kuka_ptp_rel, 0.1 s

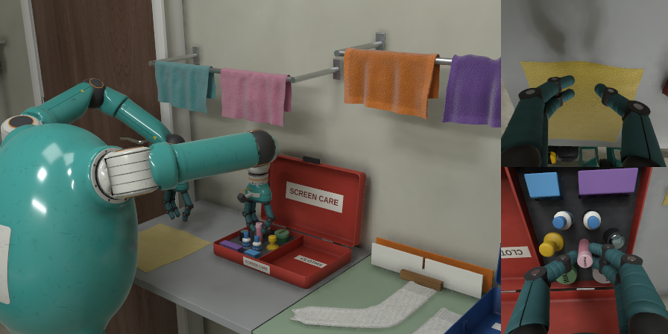R joints 94 41 -94 71 99 -70 -43, 556 -140 72, 0 0 -100, 0 100 0, 12, tips 0 -16 145, 12 14 146, -12 11 146. L joints 107 46 -113 95 -77 54 -28, 477 134 72, 1 0 -100, -1 -100 0, 29, tips 0 24 146, 12 -22 147, -12 -23 147. Torso joints 476. Base. Camera -788 -1342 846, 70 64 -31, 67 -74 -4

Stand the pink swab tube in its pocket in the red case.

R: PTP_REL {A1 -0.20, A2 -0.14, A3 -0.02, A4 -0.14, A5 -0.13, A6 0.15, A7 -0.01}
R: GRIP(0.0)
L: GRIP(29.4)
